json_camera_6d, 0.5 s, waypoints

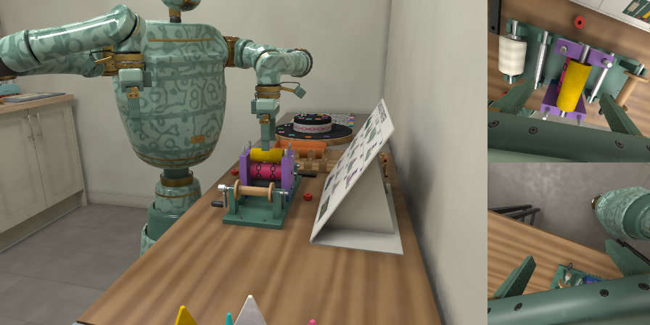R -255 -98 878, 3 95 30, -31 -28 91, 110. L 69 -59 1029, 2 95 30, -21 29 -93, 102. Base. Camera 424, -3 -95 -30
{"right": {"position": [-0.255, -0.098, 0.878], "rotation": [-0.951, 0.117, -0.287, -0.309, -0.276, 0.910], "gripper": 0.110}, "left": {"position": [0.069, -0.059, 1.029], "rotation": [0.977, 0.041, -0.210, -0.213, 0.294, -0.932], "gripper": 0.102}, "base": [0.000, 0.000, 0.000]}

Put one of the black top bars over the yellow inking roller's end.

{"right": {"position": [-0.255, -0.099, 0.879], "rotation": [-0.951, 0.117, -0.287, -0.309, -0.276, 0.910], "gripper": 0.110}, "left": {"position": [0.117, -0.109, 1.084], "rotation": [0.939, -0.128, 0.318, 0.342, 0.273, -0.899], "gripper": 0.102}, "base": [0.000, 0.000, 0.000]}
